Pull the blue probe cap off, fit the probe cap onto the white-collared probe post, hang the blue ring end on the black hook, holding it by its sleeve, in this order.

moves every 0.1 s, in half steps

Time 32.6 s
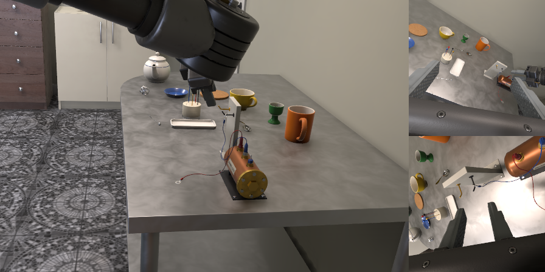C522 R511580506529579554502556417034e506528408 L421525567591540512526470408110e309533554

hold
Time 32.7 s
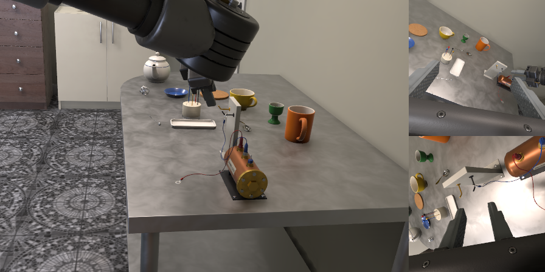C522 R511580506529579554502556417034e506528408 L421525567591540512526470408110e309533554

done
